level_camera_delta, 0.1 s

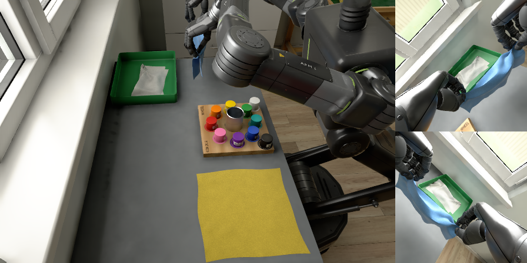R -1 500 1017, 0 100 0, -97 0 -25, 0, tips 17 40 123, 23 54 126, 4 55 126, -13 48 122, -28 49 109. L 5 499 826, 0 100 0, 99 0 -16, 0, tips 17 -48 121, 22 -61 126, 4 -56 125, -12 -53 122, -27 -55 109. Base. Camera 687, 0 74 67, 100 0 0

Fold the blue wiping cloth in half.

R504501501t502530485i497481491m501491495r500499499l500500500 L504501500t503478488i498519493m501508496r500500500l500500500 B500500500
